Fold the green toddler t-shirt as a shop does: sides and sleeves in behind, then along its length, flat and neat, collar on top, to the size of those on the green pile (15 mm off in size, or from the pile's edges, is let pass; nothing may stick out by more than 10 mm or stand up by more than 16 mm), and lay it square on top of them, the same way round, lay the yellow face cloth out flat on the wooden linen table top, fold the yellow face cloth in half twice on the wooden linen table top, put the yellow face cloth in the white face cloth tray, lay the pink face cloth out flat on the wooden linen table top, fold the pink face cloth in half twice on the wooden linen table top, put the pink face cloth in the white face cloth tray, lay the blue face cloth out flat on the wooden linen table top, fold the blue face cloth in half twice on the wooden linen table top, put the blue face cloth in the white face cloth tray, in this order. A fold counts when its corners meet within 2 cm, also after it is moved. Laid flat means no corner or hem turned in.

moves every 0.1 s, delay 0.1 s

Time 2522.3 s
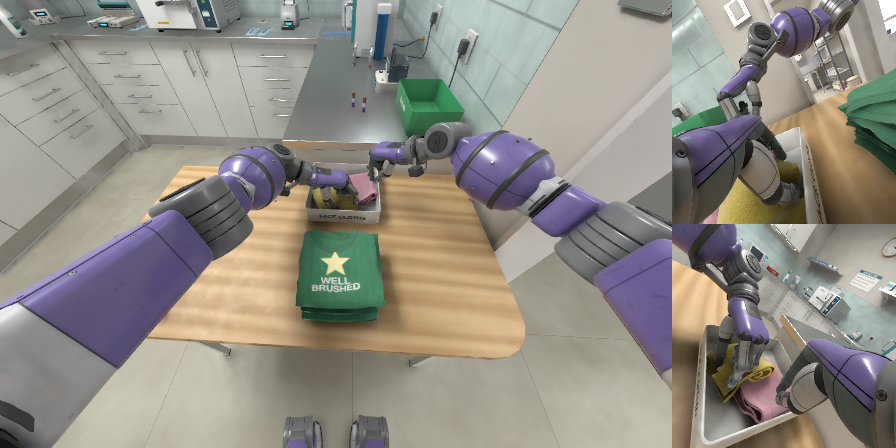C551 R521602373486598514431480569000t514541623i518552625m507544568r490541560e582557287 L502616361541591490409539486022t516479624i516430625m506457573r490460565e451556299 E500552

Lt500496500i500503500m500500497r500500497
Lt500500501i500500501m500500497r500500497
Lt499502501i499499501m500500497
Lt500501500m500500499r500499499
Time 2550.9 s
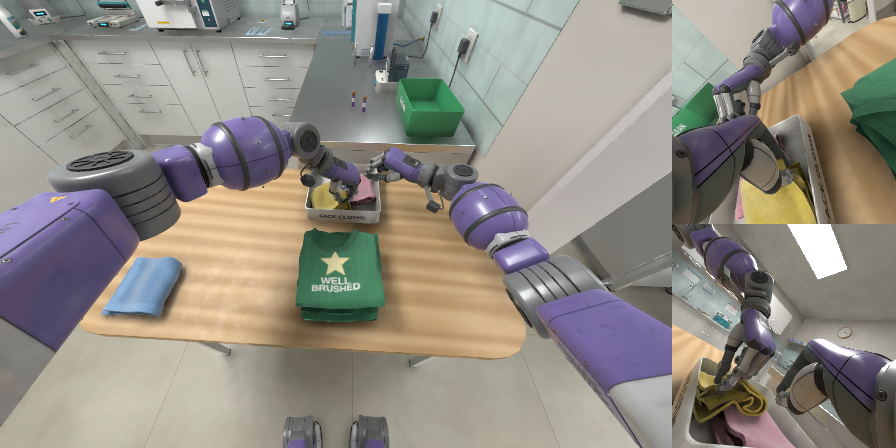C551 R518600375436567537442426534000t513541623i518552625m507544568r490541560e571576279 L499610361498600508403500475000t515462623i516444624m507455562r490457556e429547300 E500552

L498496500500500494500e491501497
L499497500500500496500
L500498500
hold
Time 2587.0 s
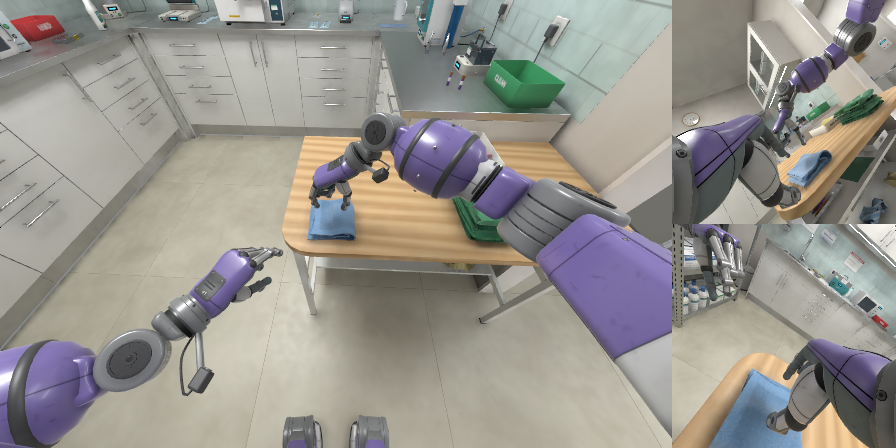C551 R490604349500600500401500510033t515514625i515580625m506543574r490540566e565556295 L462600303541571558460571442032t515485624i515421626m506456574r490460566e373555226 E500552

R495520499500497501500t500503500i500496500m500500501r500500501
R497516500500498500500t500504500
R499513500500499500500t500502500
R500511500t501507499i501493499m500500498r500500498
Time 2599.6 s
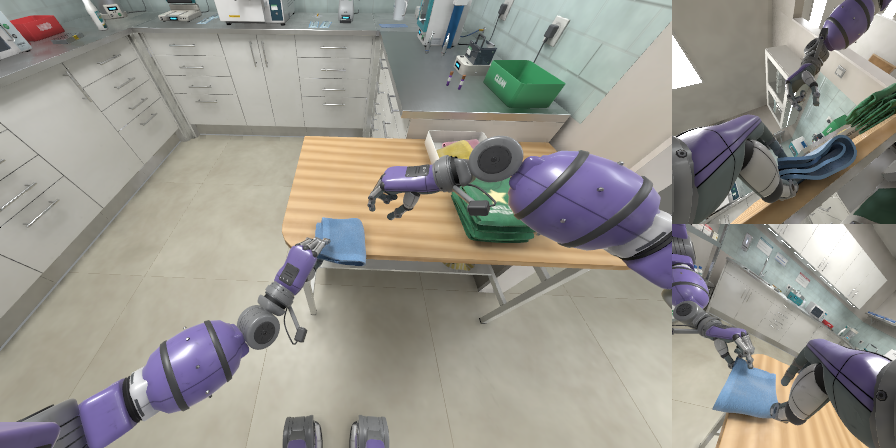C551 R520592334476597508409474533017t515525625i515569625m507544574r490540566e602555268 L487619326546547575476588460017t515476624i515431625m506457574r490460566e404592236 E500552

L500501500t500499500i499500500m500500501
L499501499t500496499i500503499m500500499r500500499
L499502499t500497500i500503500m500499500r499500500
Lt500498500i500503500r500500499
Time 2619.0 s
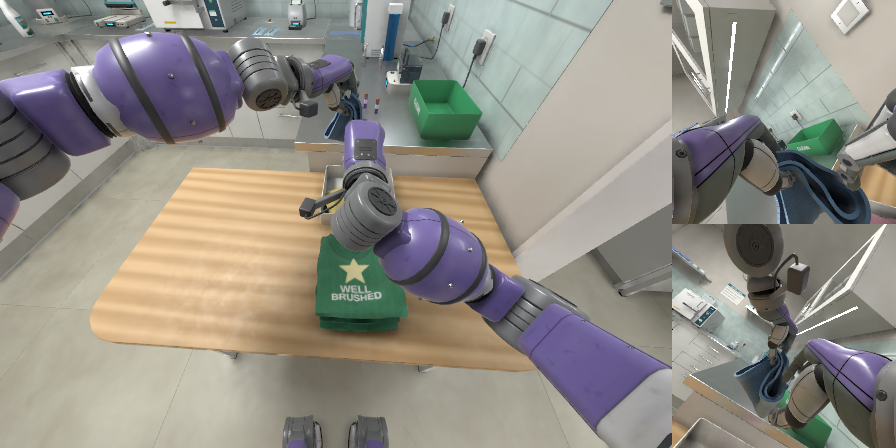C551 R504564350507564576506423564027t515518625i515576625m507544574r490540566e565584274 L502554377539582542444558440001t516465624i516443624m507455563r490457555e411527296 E500552

hold
R500502503t500502500i500499500
R500504505t501507499i501494499m500500498r500500499
R500506507t500503500i500498500m499500500r500499500
R500505507t500503500i500498500r500500499
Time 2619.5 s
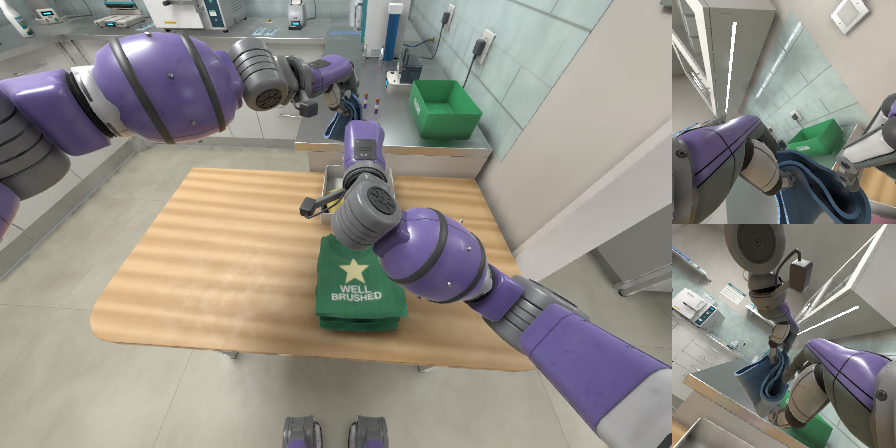C551 R504565351507564576505423564024t515520624i515575625m507544574r490540566e565584274 L502554377539582542444558440001t516465624i516443624m507455563r490457555e411527296 E500552

R500505507t500506499i500494499m500500499r500500498
R500505506t500503500i500496500m500500501r500501500
R500505506t500503500m501500500r500500501
R500506507t500499501i500501501m500500501
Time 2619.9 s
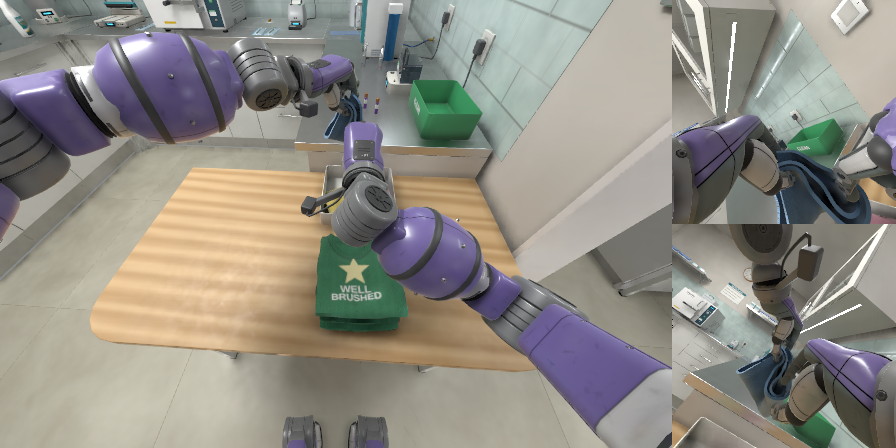C551 R504567354507564576506423564016t515525624i516569625m506544574r490540565e565584274 L502554377539582542444558440001t516465624i516443624m507455563r490457555e411527296 E500552

R500505507t500502500i500499500
R500505506t500499500
R501505506
R501505506
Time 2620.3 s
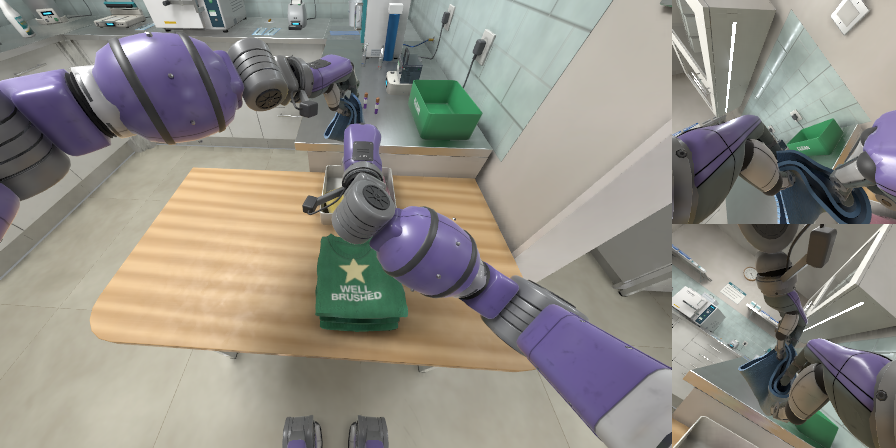C551 R505569357507564576506423564015t515526624i516569625m506544574r490540566e565584274 L502554377539582542444558440001t516465624i516443624m507455563r490457555e411527296 E500552

R501505506i499500500
R500505505
R500504505500500501500
R500505506e501498502
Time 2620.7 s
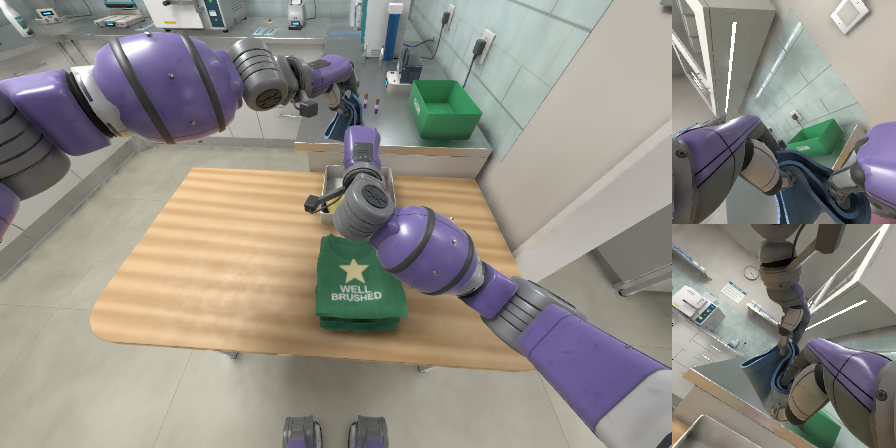C551 R505571359507564576505423564017t515525624i515569625m506544574r490540566e565584274 L502554377539582542444558440001t516465624i516443624m507455563r490457555e411527296 E500552

R501505506
R501504505t500502500i500498500
R501502503t500504499i500497499
R500500502t500502500i500499500
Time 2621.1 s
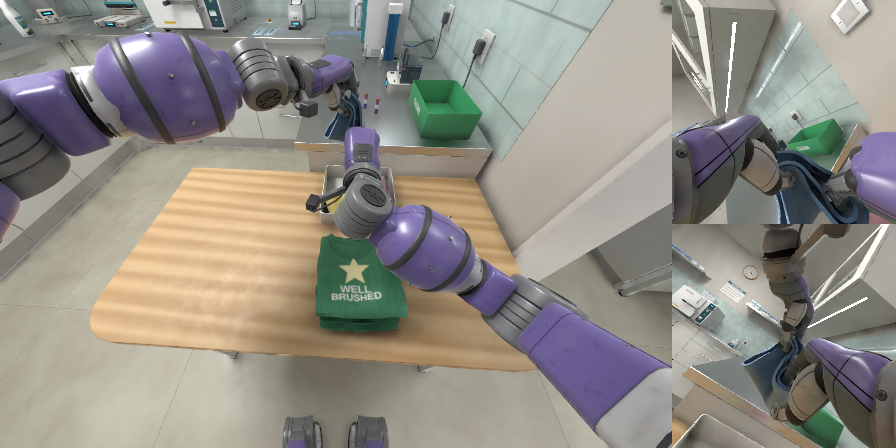C551 R505573361507564576506424564016t515525624i515569625m506544574r490540566e565584275 L502554377539582542444558440001t516465624i516443624m507455563r490457555e411527296 E500552

R500499501t500501500i500499500
R500499501t501505499i501495499m500500498r500500499
Rt500503500i500497500m500500501r500500501
R501499501t500503500i500497500m500500501
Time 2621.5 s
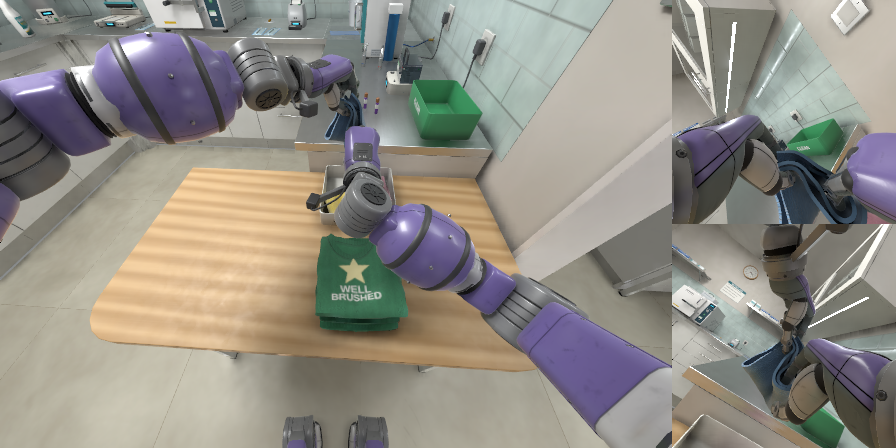C551 R505573362507564576506423564010t515529624i516565624m506544573r490540565e565583275 L502554377539582542444558440001t516465624i516443624m507455563r490457555e411527296 E500552

Rr500500501
R501498501t500503500i500497500
hold
R500498501t500503500i500497500
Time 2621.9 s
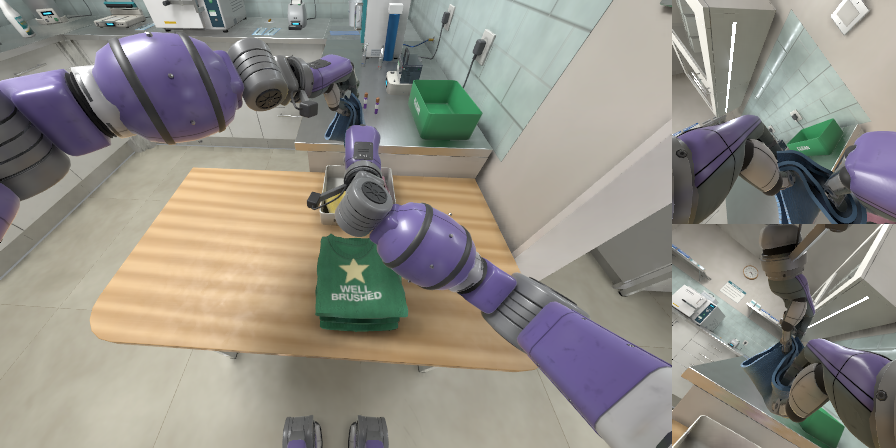C551 R505573362506564576506424564007t515531624i516564625m506543574r490540567e565583275 L502554377539582542444558440001t516465624i516443624m507455563r490457555e411527296 E500552

Rt500503500i500497500
R500499501i500497500
Rt499503500i500497500
Ri500497500
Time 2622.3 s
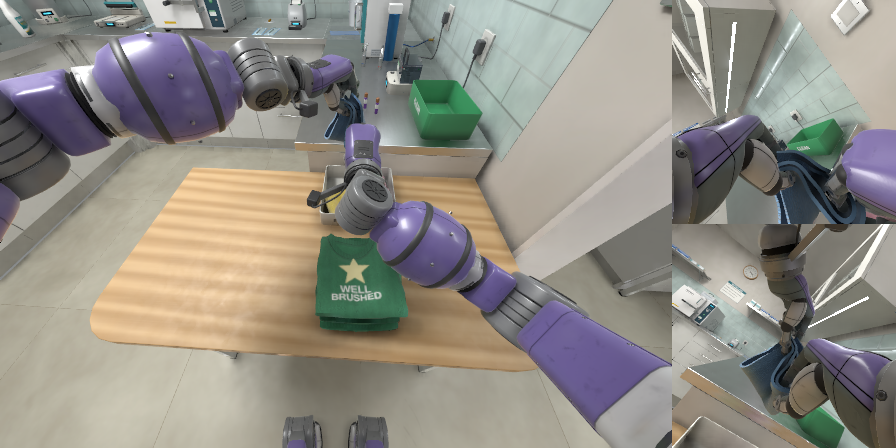C551 R505572363507564576506424564002t516535624i516560625m506544574r490540567e565583275 L502554377539582542444558440001t516465624i516443624m507455563r490457555e411527296 E500552

Rt500499500i499500500
Rt501504499i501495499m500500499r500500499
Rt501509497i501491497m500500497r500500497
Rt501511497i502489497
Rm500500497r500500497
Rm500500497r500500497
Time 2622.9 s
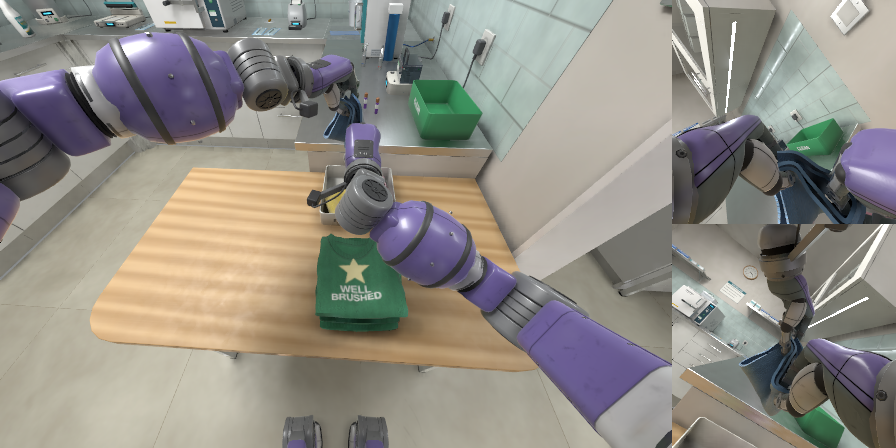C551 R505572363507564576506423564000t515538624i516557625m506544572r490540564e565583276 L502554377539582542444557440002t516465624i516443624m507455563r490457555e411527296 E500552

Rt501510497m500500497r500500497
Ri502490497m500500497r500500497
Rm500500497r500500497
Rt500511496i501490496m500500497
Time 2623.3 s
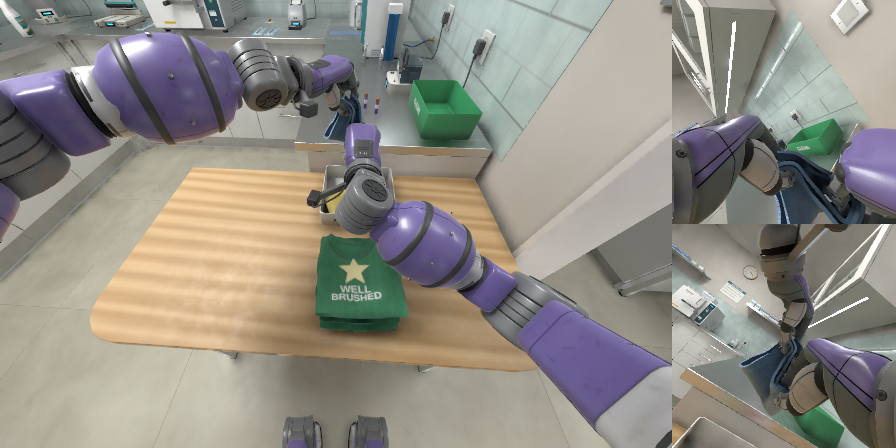C551 R505572363506564576506423564000t516538624i517557625m506544568r490540560e565583276 L502554377539582542444557440002t516465624i516443624m507455563r490457555e411527296 E500552

Ri501489496m500500497r500501497
Rm500500497
hold
Rm500501498r500501499
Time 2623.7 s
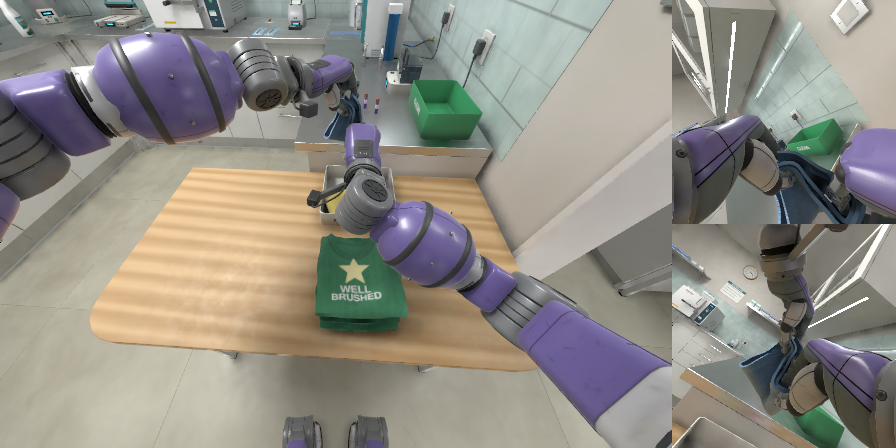C551 R505572363507564576506423564000t515538624i516556625m506544564r490541557e565583276 L502554377539582542444558440002t516465624i516443624m507455563r490457555e411527296 E500552

Rr500502499
hold
R501500500
R503500500499498499500 L500501501
R505499501498496498500 L499502501500499500500
R506499501498495497500
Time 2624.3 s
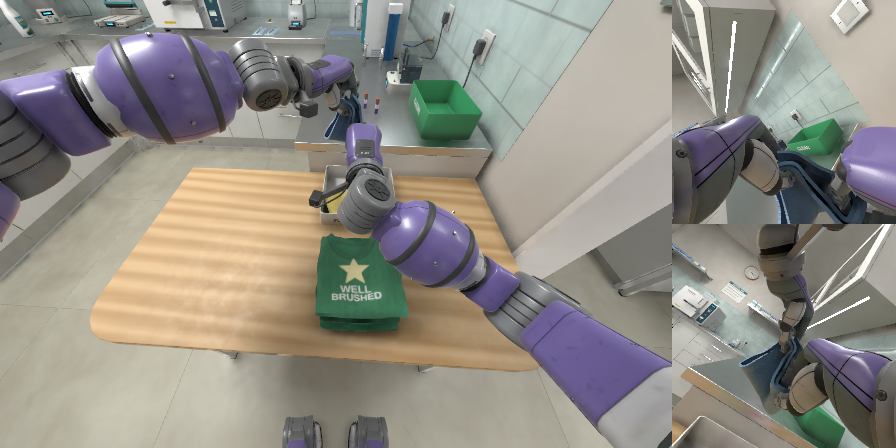C551 R506572363506565576504424565000t515538624i516556625m506545563r490543556e566583275 L502554377539582542444558440002t516465624i516443624m507455563r490457555e411527296 E500552

R507499502497494496500 L499502501500499500500
R508500502497493496500 L499503501499499500500
R509500503496493496500 L499504501499498501500
R509500502496492496500 L499503501
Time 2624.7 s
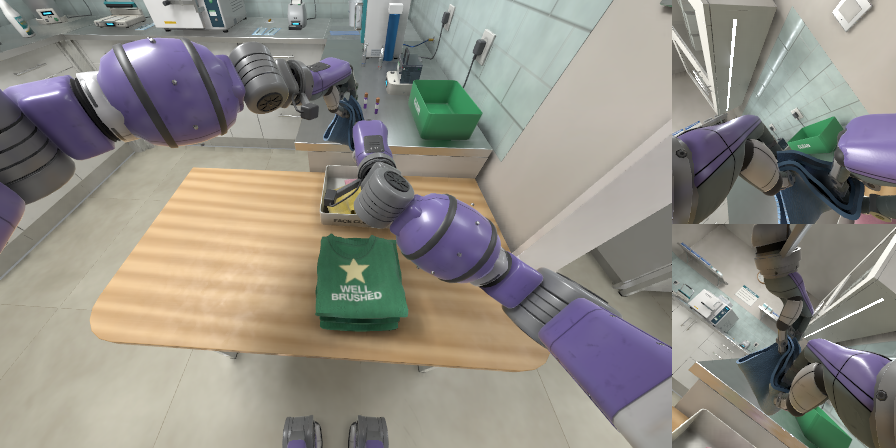C551 R509572363503568574495427568000t515538624i516556625m506545563r490543556e572580275 L502556378538582542445557439001t516465624i516443624m507455563r490457555e411528296 E500552

R509499502496491496500 L499503501500498501500
R510499503496491495500 L499504501500498500500
R510499504495491495500 L499505501499498500500
R509499504495490495500 L498505502499498500500
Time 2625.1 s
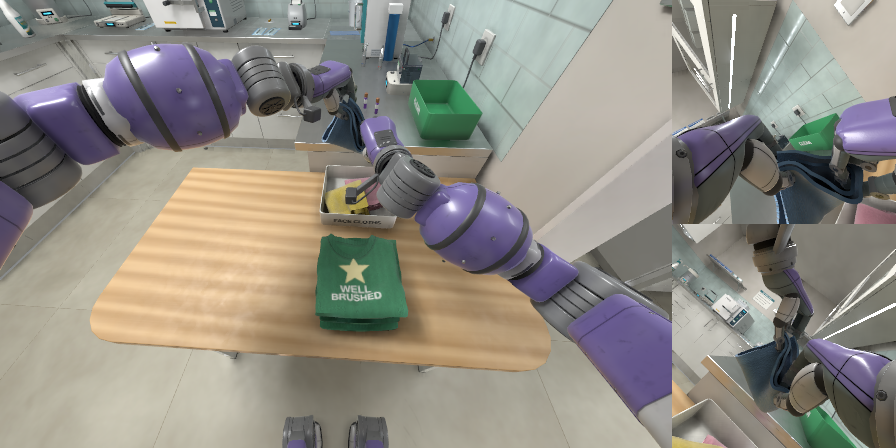C551 R513572364498573569480432571000t516538624i516556625m506545563r490543556e582573275 L501557378536583543447556437001t516465624i516443624m507455563r490457555e411530296 E500552

R509499504495490495500 L499504502500498501500
R509499505495490494500 L499505501500498501500
R509499506494489494500e518474504 L499505500499498500500
R508500506494489494500e517473504 L498505501499498500500
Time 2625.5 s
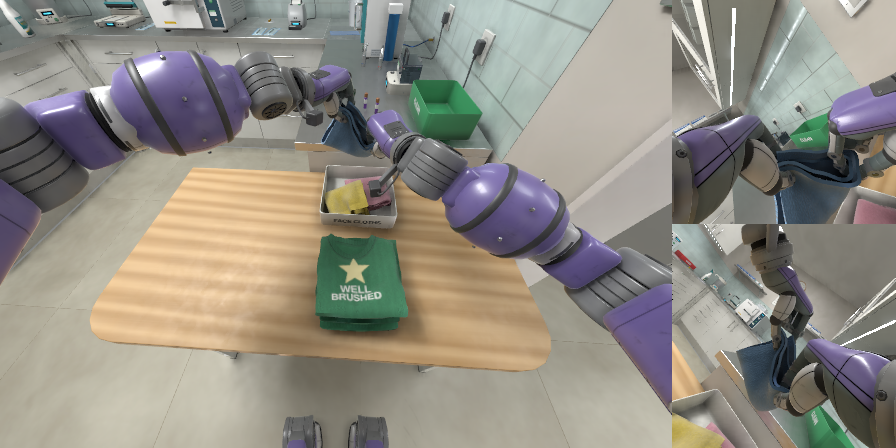C551 R516572366495577564467439572000t516538624i516556625m506545563r490543556e587567276 L500559379535583543448556435001t516465624i516443624m507455563r490457555e412532297 E500552

R508499506495489494500 L498505501500497501500
R506499506496489493500 L499505501500497501500
R506499506497489492500 L499506501
R505499506499490491500 L499505501499498500500
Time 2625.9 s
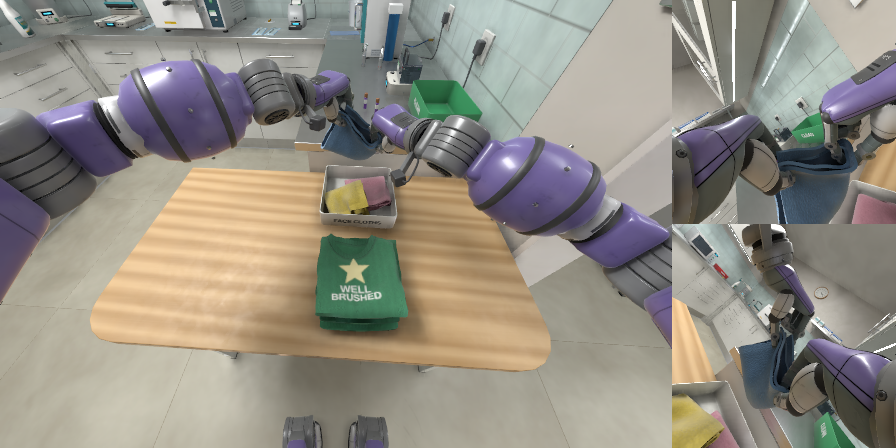C551 R519572368494581558450447569000t516538624i516556625m506545563r490543556e593557278 L500561379533584544450555433001t516465624i516443624m507455563r490457555e412534297 E500552

R505499506500491491500 L498506501499497500500
R505499507501491491500 L499505500
R504499507501491491500 L498505500500498500500
R504499507501490491500 L498505500500498501500
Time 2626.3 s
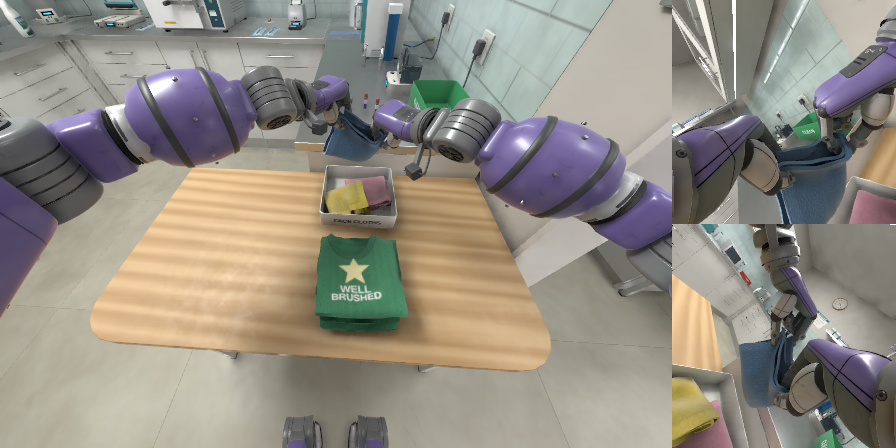C551 R521571371497582558433455560000t516538624i516556625m506545563r490543556e595548280 L499564380531584545452554431001t516465624i516443624m507455563r490457555e412537296 E500552

R504499506501491491500 L498506501500498501500
R504499507501491491500 L499505501500498500500
R504499507500492491500 L499505501499498500500
R503498507500492492500 L499504500499498500500
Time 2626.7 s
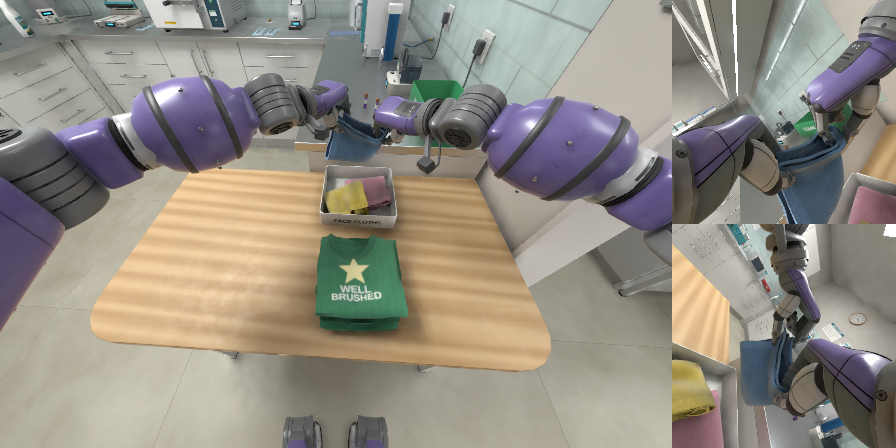C551 R522571374499581558422463551000t517538624i516556625m506545563r490543556e595544281 L499566380530584545454554430001t516465624i516443624m507455563r490457555e413538296 E500552

R503499506500493492500 L498504500500498500500
R502499505501493492500 L498504500500498500500
R502499505501493493500 L498504501500498501500
R502499506500494494500 L498504501500498501500
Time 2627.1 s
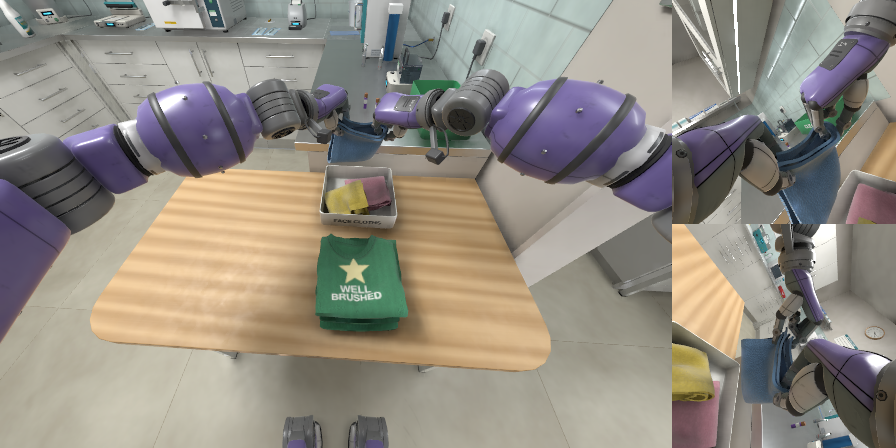C551 R523570376502581559414471542000t517538624i516557625m506545563r490543556e594538284 L498568380528585545456553428001t516465624i516443624m507455563r490457555e413540296 E500552

R503500505500495494500 L498504501
R502499505501495494500 L498503500500499500500
R502499504501496495500 L498502500500499500500
hold
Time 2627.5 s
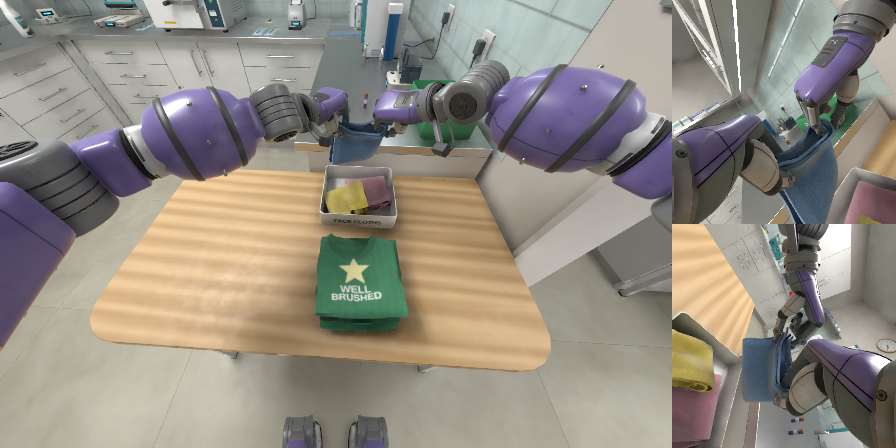C551 R524570378504580560409478535000t517539624i516557625m506545563r490543556e592536286 L498569380527585546457553427001t516465624i516443624m507455563r490457555e414542296 E500552

hold
hold
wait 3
R502503502499500500500 L498502502
R502504503 L499503504
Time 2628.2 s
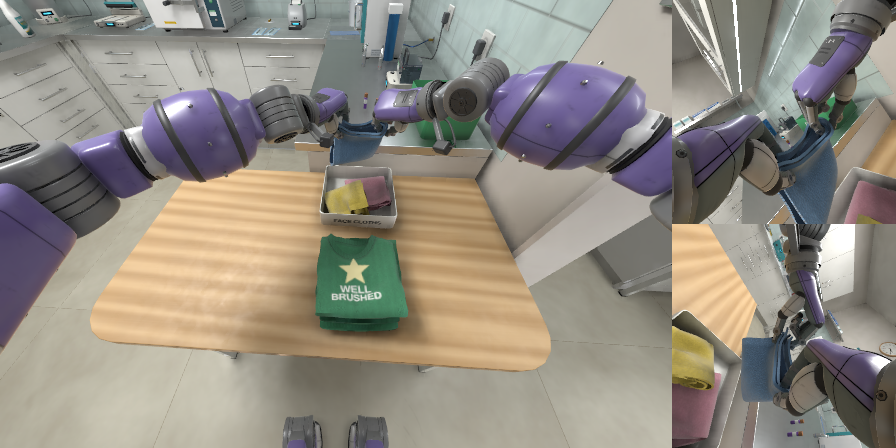C551 R524570379504580560408479534000t517539624i516557626m506545563r490543556e592535286 L498569380527585546457553427001t517465624i516443624m507455563r490457555e414542296 E500552

R502506504499500500500e498498502 L499504506
R502506504499500500500 L499504507499499500500
R502506504 L500505507
R502507504499500500500 L500505506
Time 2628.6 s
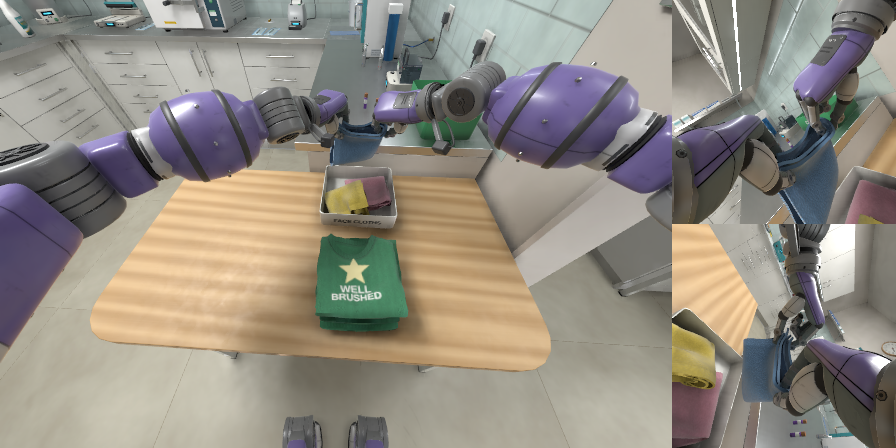C551 R524571380503581559408479533000t517539624i516557626m506545563r490543556e591535287 L498571382527585545458553426001t517465624i516443624m507455563r490457555e415542296 E500552

R502508504498500500500 L500506506
R502507504 L499506506
R502508503498500500500 L499507506
R502509503 L499507505
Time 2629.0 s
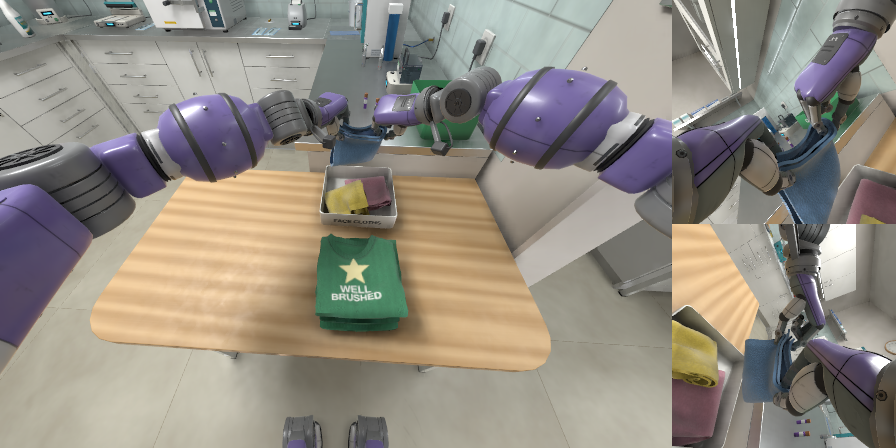C551 R525574382503582558408480533000t517539624i516557626m506545563r490543556e590536288 L499573385527585545458553426001t517465624i516443624m507455563r490457555e417543297 E500552

R502510503498500501500 L500507504
R501510502 L499508504500499501500e503500501
R501510501 L499509503
R501510500 L499509501
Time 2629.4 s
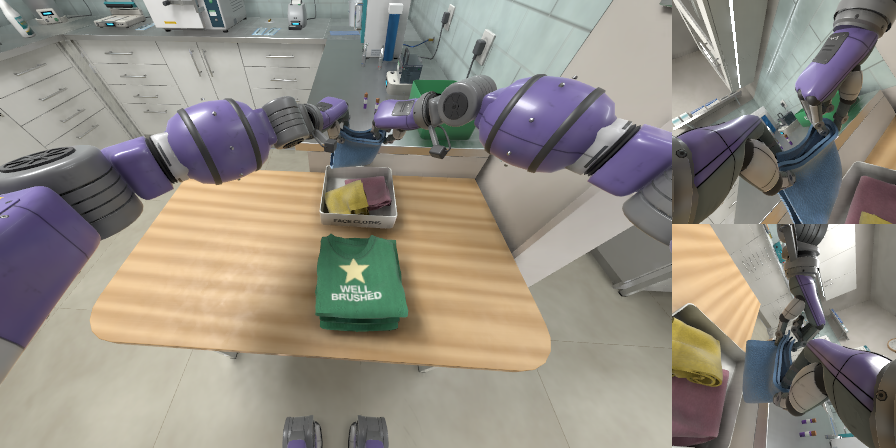C551 R525578383502583556408479533000t517539624i516557626m506545563r490543556e588538288 L499576386526585546458553426001t516465624i516443624m507455563r490457555e419544297 E500552

R501511499 L499510499500501500500
R501512498501501499500 L499510499
R501513497 L499511498
R502513496 L500512497
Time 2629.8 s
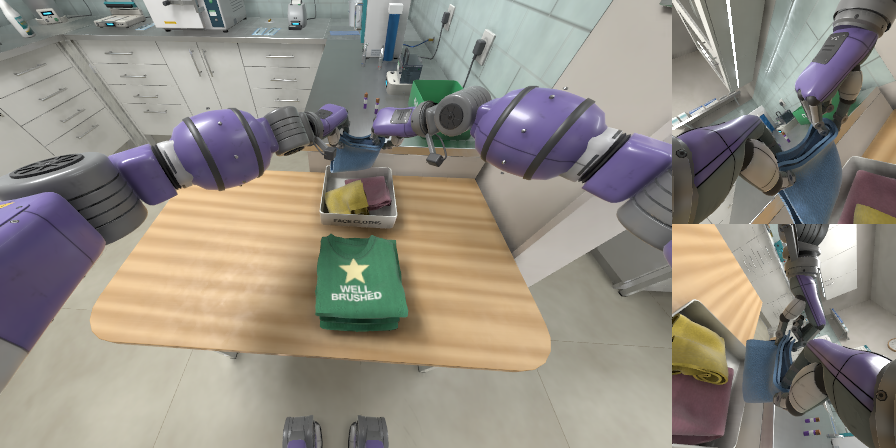C551 R525582382502582557408479534000t517539624i516557626m506545563r490543556e588539288 L499581386527585545457553427001t516465624i516443624m507455563r490457555e419546297 E500552

R502513496 L500512496
R502512496501500499500 L500512496500501500500
R502512496 L499511496
R502511495501501499500 L499510496
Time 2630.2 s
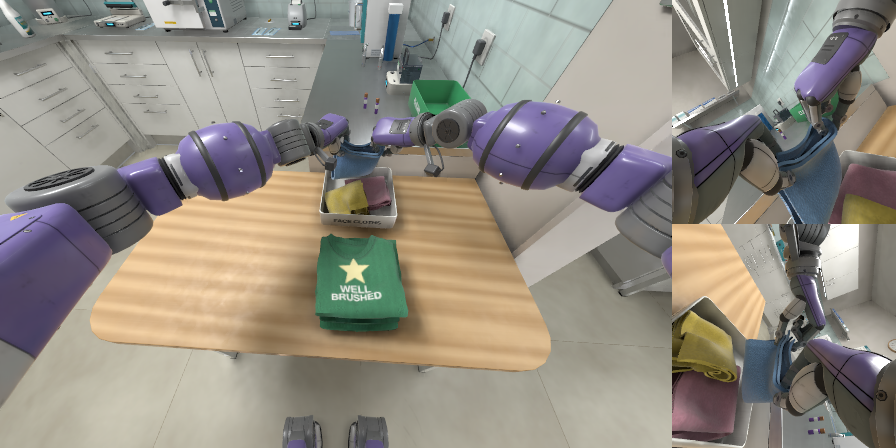C551 R525587381503581558408480533000t517539624i516557626m506545563r490543556e589542287 L499586384527585545457553427001t517465624i516443624m507455563r490457555e419551296 E500552

R502511495 L499510495
R502510494501501500500 L499510494500501500500
R501510493 L499509493
R501510491 L499509492
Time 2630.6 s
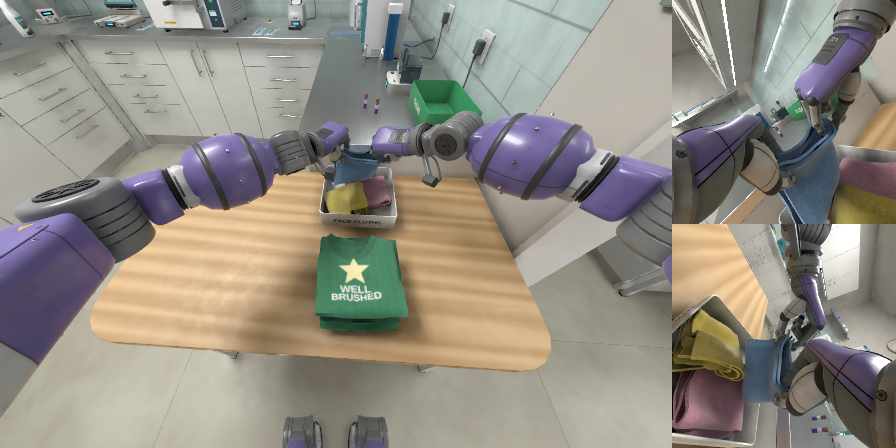C551 R525590379503581559408479534000t517539624i516557626m506545563r490543556e590544286 L500589382528585545456553427001t517465624i516443624m507455563r490457555e419553295 E500552

R501510491500500499500 L499509491
R502509490501500499500 L499508490500501501500
R502509490 L499508490
R501508490 L499508489
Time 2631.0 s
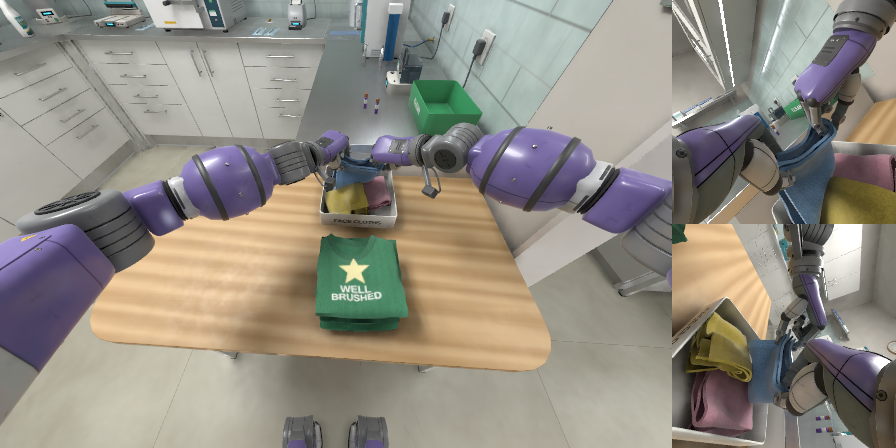C551 R526594375504580560408480534000t517539624i516557626m506545563r490543556e592546284 L500593378528585545455553428001t517465624i516443624m507455563r490457555e418557293 E500552

R501509489 L498508489500501500500
R501509489501501500500 L499507489
R502509489 L499508489
R502509490 L499508490e495504495
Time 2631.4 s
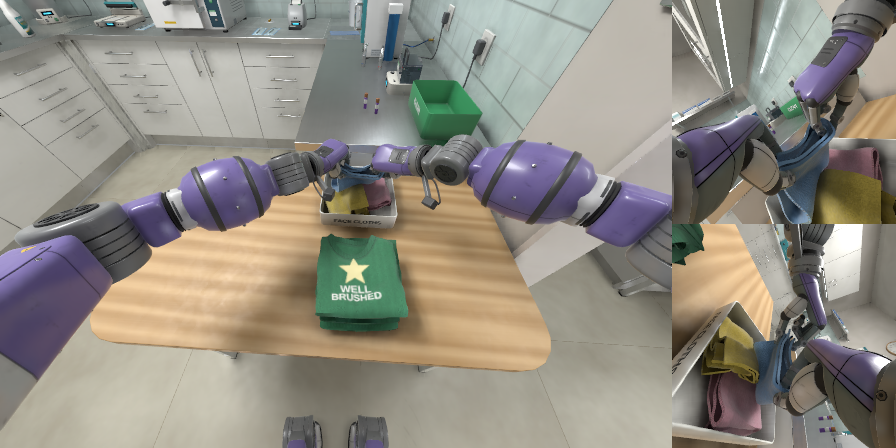C551 R526597371504580560408479534000t517539624i516557626m506545563r490543556e594549280 L500596373528585545454553428001t517465624i516443624m507455563r490457555e415561290 E500552

R501508490500500499500 L499508491500501500500
R501508491 L499507491
R501508491501501499500 L499508491
R502507491 L499507491499500501500
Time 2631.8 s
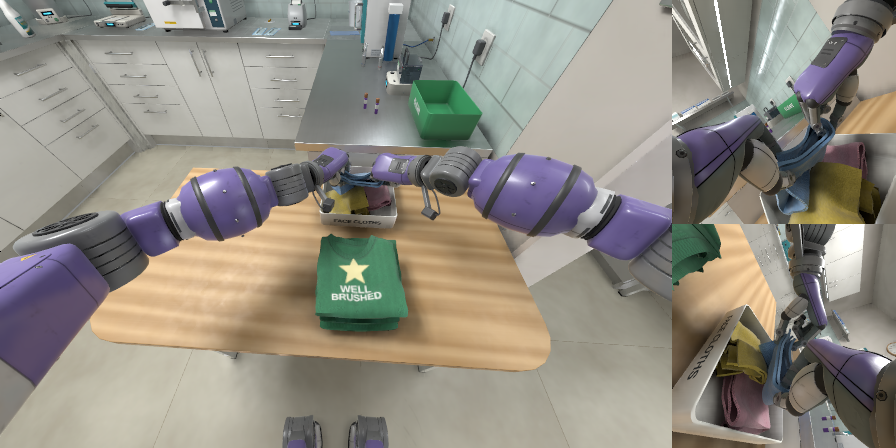C551 R526600367505579561408480534000t517539624i516557626m506545563r490543556e596552278 L500600370529585545454553429001t517465624i516443624m507455563r490457555e414563288 E500552

R502508491 L499507491
R502507492 L499507491499501501500
R501508492 L499508492
R501507492501500500500 L499506493
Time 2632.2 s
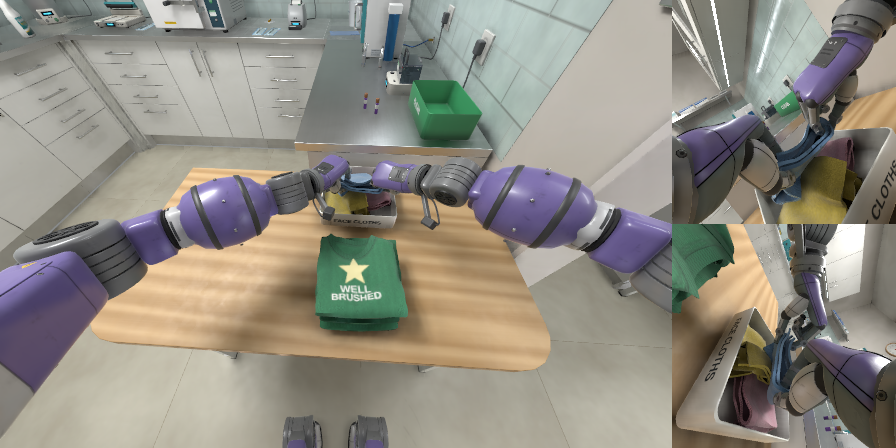C551 R526603364505579561408480534000t517539624i516557626m506545563r490543556e596554276 L500602367528586543453552429001t517465624i516443624m507455563r490457555e413564287 E500552

R501506492 L499506493499500501500
R502505492501501499500 L499506493
R502506493 L499506492
R501506493 L499505493
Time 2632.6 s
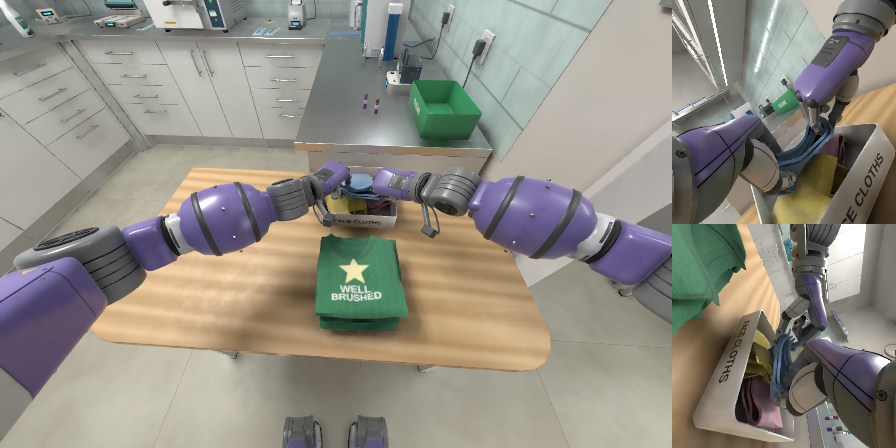C551 R526605361506578562408480534000t517539624i516557626m506545563r490543556e597556273 L500604364528586543453551428001t517465624i516443624m507455563r490457555e413566285 E500552

R501505494 L499505494
R501505494 L499505494499501501500
R501505494501500500500 L499505494
R501503495 L499504495
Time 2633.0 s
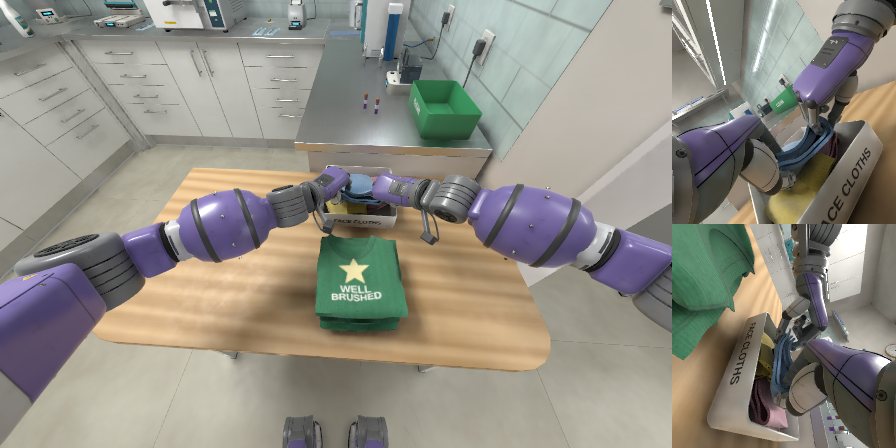C551 R526607359506578562408480534000t517539624i516557626m506545563r490543556e598558271 L500606361528586542452550428001t517465624i516443624m507455563r490457555e412567284 E500552

R501503495 L499504495
R502503496 L499503496
L499502498499500500500
hold
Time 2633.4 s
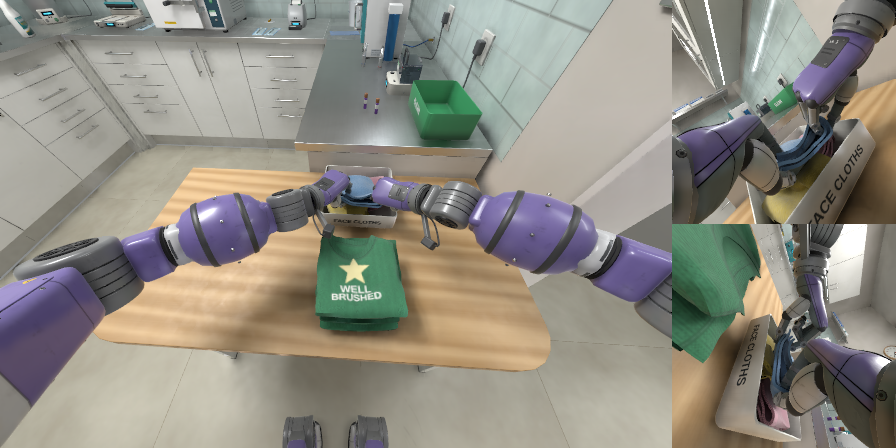C551 R526608357505577563408479533000t517539624i516557626m506545563r490543556e598560270 L500608359528586542452550428001t517465624i516443624m507455563r490457555e412568283 E500552

hold
L499501500
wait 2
R498501500
R496501500t499510497
R496500499t499507498i501492497m500500502r500499502
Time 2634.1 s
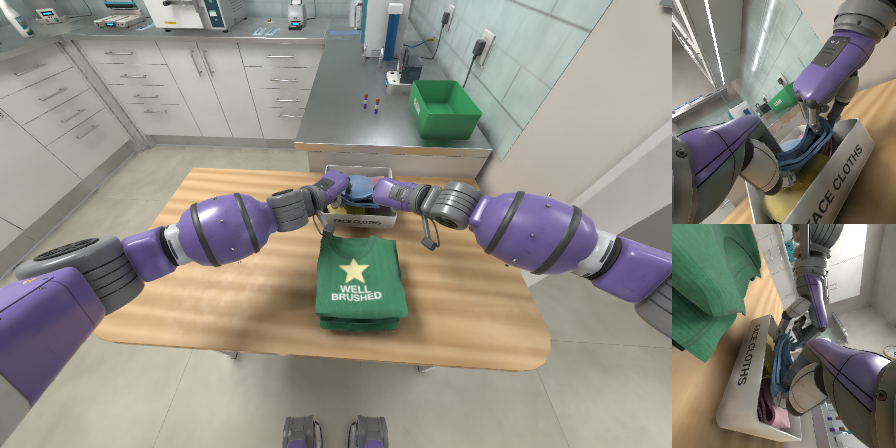C551 R526608357505577563408479533000t517539624i516557625m506545563r490543556e598560270 L500608359528587541452550428001t517465624i516443624m507455563r490457555e412568283 E500552

Rt499500500i500498499m500499507r500499505
R498499500t498495501i499503500m500499506r500496507
R498499501m500499508r500498507
R498498501t498491500i499507500r500499505
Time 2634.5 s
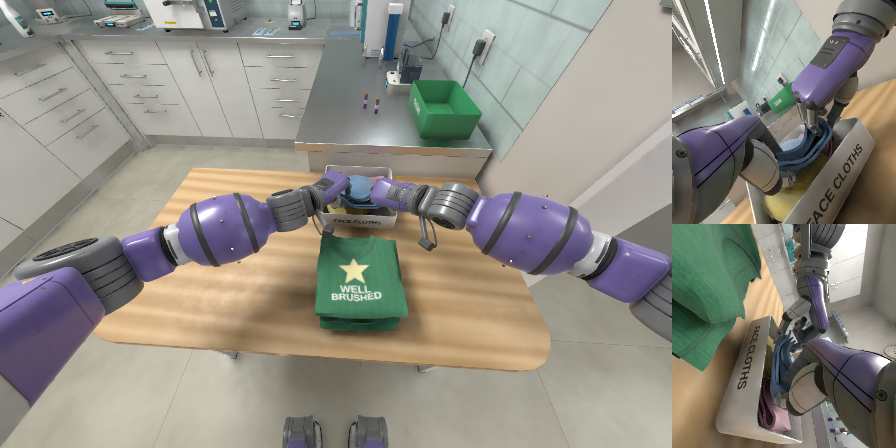C551 R525608357506577563408480534000t516537624i516558625m507544568r490541560e598561270 L500608359528587541452550428001t516465624i516443624m507455563r490457555e411568283 E500552

R498498500t500496500i500502500r500501503
Rt500493500i500506500m500500502
R498499500r500500501e500498502
Re500498502
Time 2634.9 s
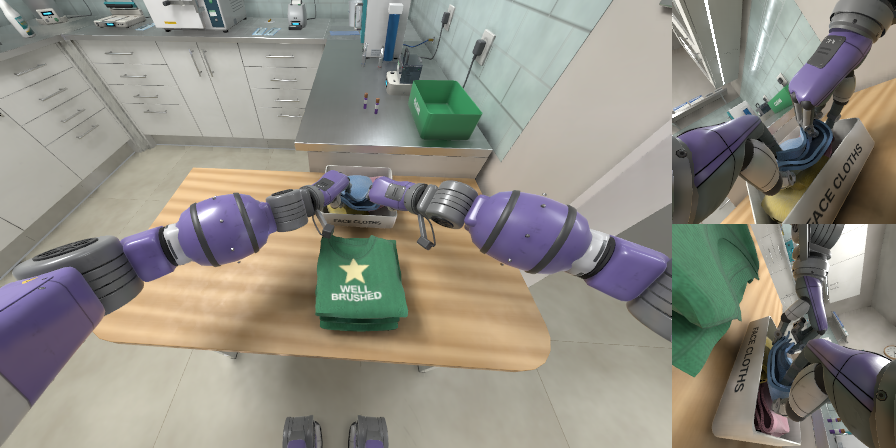C551 R524608357506577563408479534010t515529625i516564625m507543574r490540566e597560270 L500608359528587541452550428001t516465624i516443624m507455563r490457555e411568283 E500552

hold
hold
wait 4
R500497498
R500495495
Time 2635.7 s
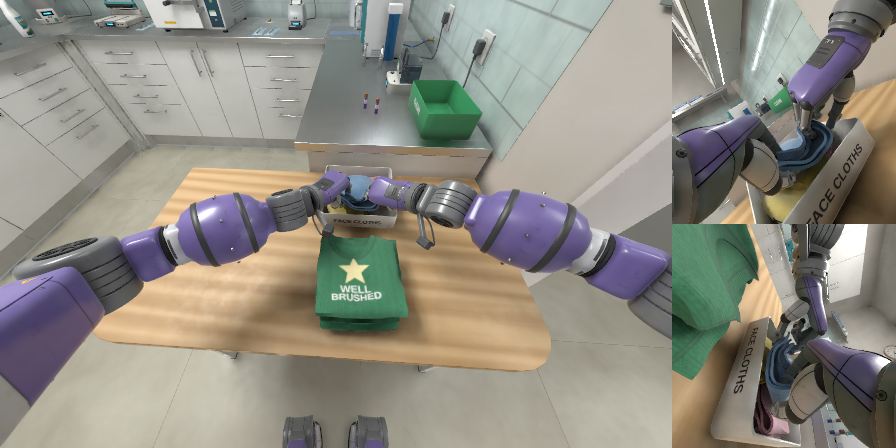C551 R524607357506577563408479534013t515526625i516567625m507543574r490540566e597560271 L500608359528587541452550428001t516465624i516443624m507455563r490457555e411568283 E500552

R500493494
R499493494
R499493495
R500494495
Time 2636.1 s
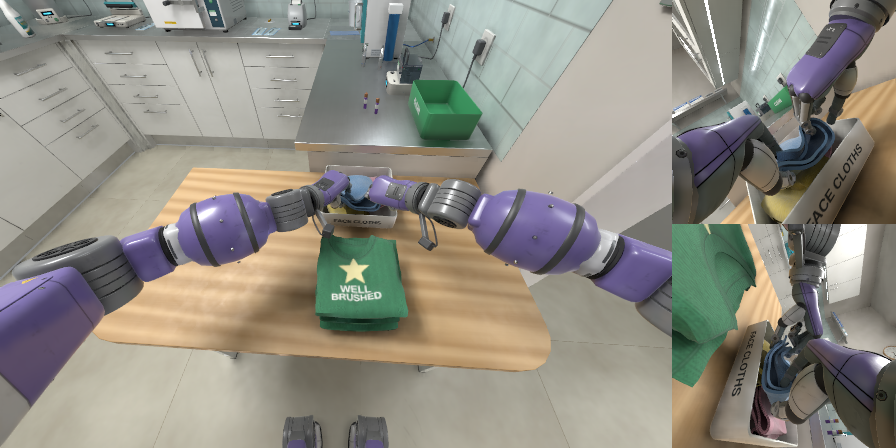C551 R523605355506577563408479534013t515526625i516567625m507543574r490540566e599559270 L500608359528587541452550428001t516465624i516443624m507455563r490457555e411568283 E500552

R500493495
R499493495
R499493495
R500493495499500500500
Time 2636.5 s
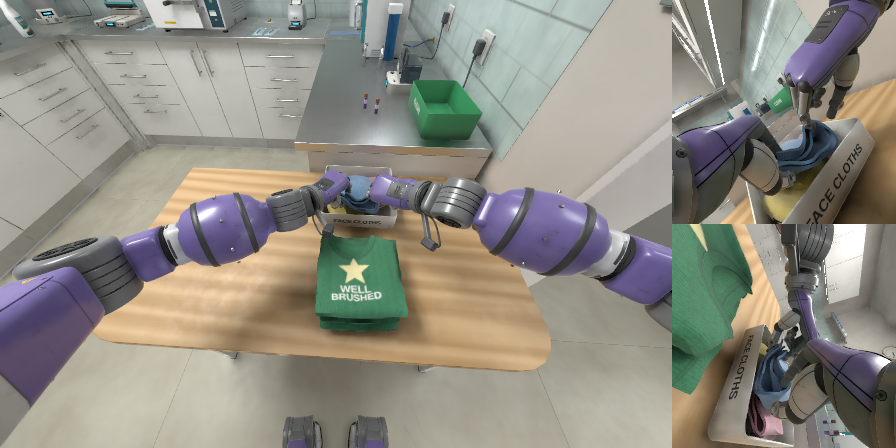C551 R523602353506577563408479534013t515526625i516567625m507543574r490540566e600558269 L500608359528587541452550428001t516465624i516443624m507455563r490457555e411568283 E500552

R505488497496499501500
R511483501492498502500
R515479503490498502500
R515479503489498503500
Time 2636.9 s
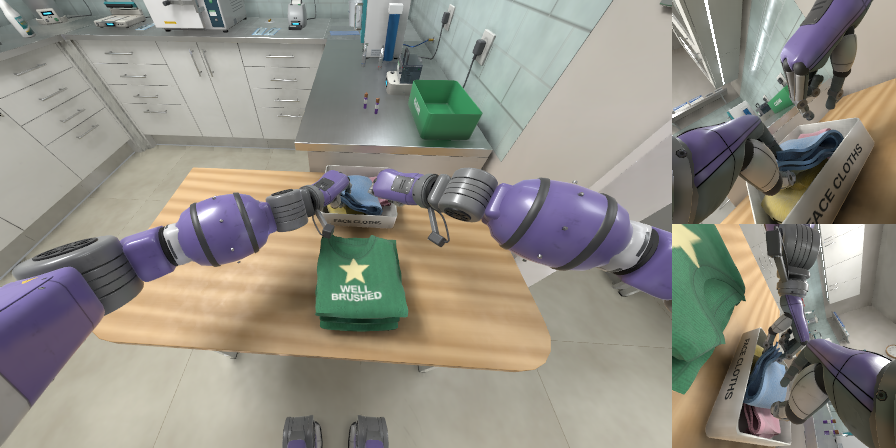C551 R525598352504581559408480534013t515526625i516567625m507543574r490540566e602553269 L500608359528587541452550428001t516465624i516443624m507455563r490457555e411568283 E500552

R514479502489498503500
R514480503489499503500
R514480503489498502500
R514480504489498503500
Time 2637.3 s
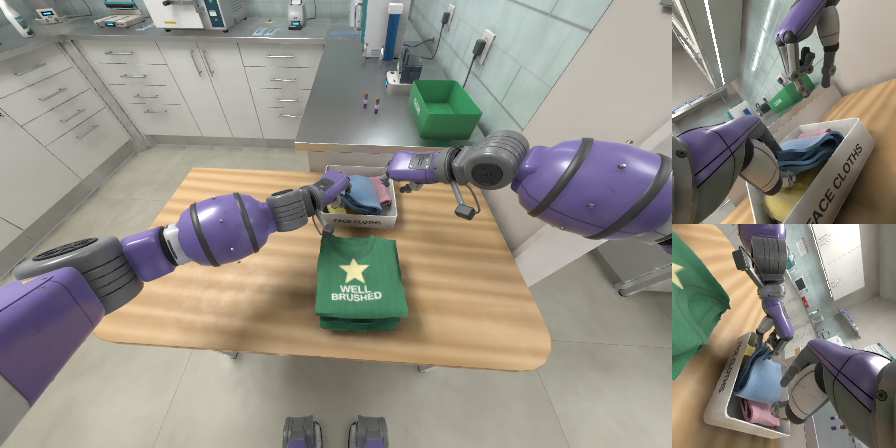C551 R531589352500588547408482534013t515526625i516567625m507543574r490540566e605543270 L500608359528587541452550428001t516465624i516443624m507455563r490457555e411568283 E500552

R511479511488498504500
R509479518486498506500e488491518
R507478523485497507500e482492524
R507480523485497508500e478495527
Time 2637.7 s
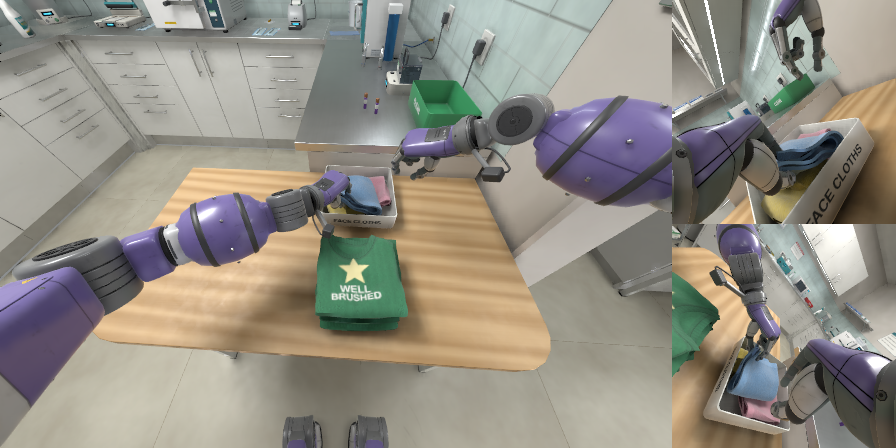C551 R536580357492596528408482535013t515526625i516567625m507543574r490540566e601538277 L500608359528587541452550428001t516465624i516443624m507455563r490457555e411568283 E500552

R506480523485497507500e474495528
R506480522486497507500e472492527
R504487514491498504500e480494518
hold
